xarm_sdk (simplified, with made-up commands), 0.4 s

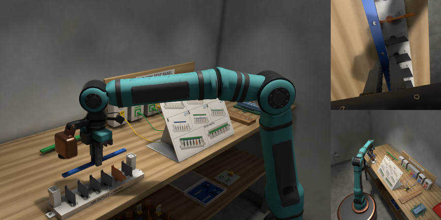R 486 570 109, 0 0 -100, -100 -9 0, 13. Base. Camera -307 1039 649, 67 -65 -36, -67 -74 6
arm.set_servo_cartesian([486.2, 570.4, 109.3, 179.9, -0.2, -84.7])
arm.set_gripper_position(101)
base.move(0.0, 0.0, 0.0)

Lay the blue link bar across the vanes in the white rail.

arm.set_servo_cartesian([483.3, 572.2, 83.8, 179.6, 0.1, -84.9])
arm.set_gripper_position(0)
base.move(-0.1, -0.1, 0.0)
